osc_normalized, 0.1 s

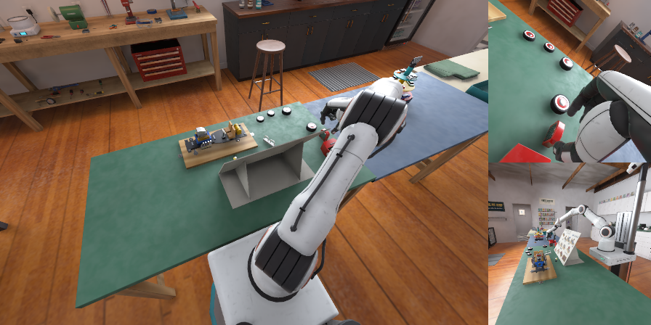R 518 -567 89, 0 0 -100, 100 3 0, 34, tips 21 28 176, 21 105 178, 9 62 105, -14 57 94, -30 56 85. Base. Camera 10 124 733, 56 -24 -79, -39 -92 0

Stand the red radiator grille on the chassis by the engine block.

[0.005, -0.001, -0.050, 0.000, 0.001, -0.006, 0.49, 0.000, 0.000, 0.000, 0.000, 0.000, 0.000, 0.000, 0.000, 0.000, 0.000, 0.000, 0.000, 0.000, 0.000, 0.000, 0.000, 0.000, 0.000]
